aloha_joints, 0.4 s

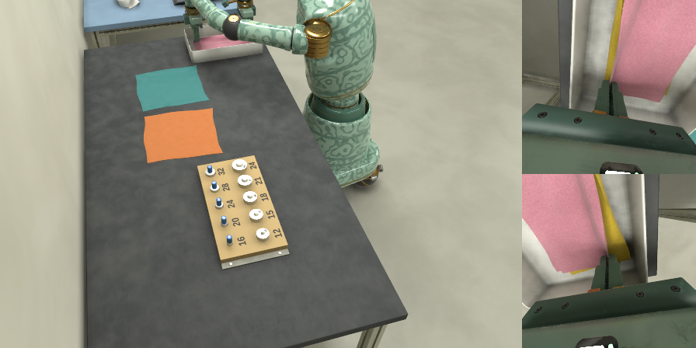R joints 108 32 -77 124 -131 126 28, 448 -98 33, 1 0 -100, 34 -94 0, 2. L joints 112 -5 -79 47 125 -122 -66, 654 -23 32, -1 0 -100, -34 94 0, 3. Torso joints 119. Base. Camera 229 1783 1078, 5 -69 -72, -100 -8 0
[1.946, -0.091, -1.374, 0.823, 2.188, -2.136, -1.145, 0.03, 1.882, 0.553, -1.345, 2.164, -2.279, 2.193, 0.496, 0.02, 0.119, 0.000, 0.000, 0.000]

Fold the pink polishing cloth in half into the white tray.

[1.946, -0.092, -1.374, 0.825, 2.186, -2.134, -1.144, 0.20, 1.883, 0.557, -1.345, 2.166, -2.278, 2.193, 0.495, 0.20, 0.119, 0.000, 0.000, 0.000]
